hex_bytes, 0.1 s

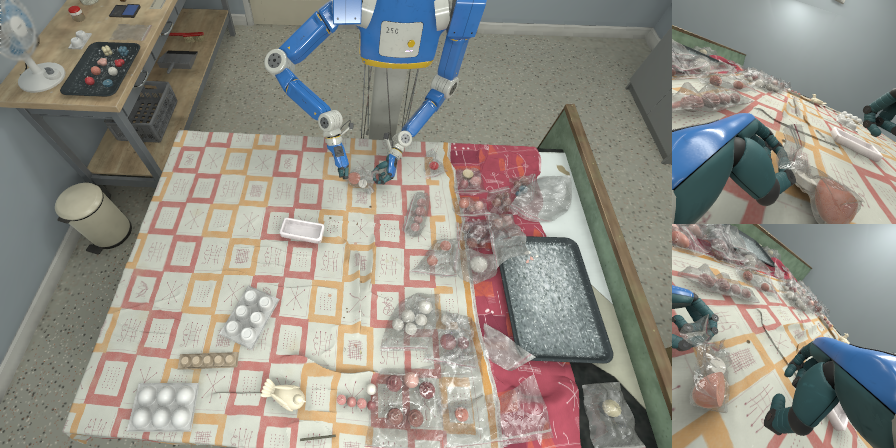R 15 1209 962, 0 100 0, 28 0 -96, 17, tips 17 24 106, 17 70 107, 6 44 75. L 146 1282 981, -84 42 -33, -37 0 93, 0, tips 18 -42 105, 19 -55 107, 6 -45 63. Base. Camera 2072, -1 86 51, 100 1 0

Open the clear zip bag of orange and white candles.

82B8148047F27FF7B7D1B8008008008008008008008008007C28077EF8407BC7E5FFF800800800800800800800800800800800800
